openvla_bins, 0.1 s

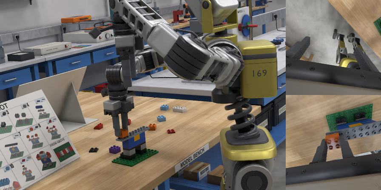R -76 130 1695, 8 97 23, 62 -23 75, 30. L -35 -47 1302, 8 97 23, 9 -24 97, 110. Base. Camera 628, -8 -97 -23

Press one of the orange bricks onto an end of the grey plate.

127 129 128 128 128 128 47 128 128 128 128 128 128 255 128 128 128
